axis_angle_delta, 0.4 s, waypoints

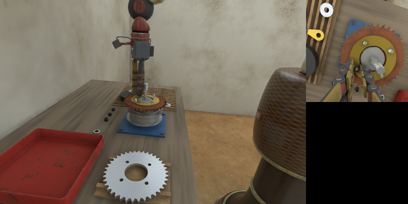R 680 152 129, 0 0 -100, -51 86 0, 13. Camera 465 744 356, 23 -89 -40, -96 -28 6

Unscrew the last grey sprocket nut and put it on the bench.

rotation: 0.00 -0.01 1.00 18.0; gripper: 0.9
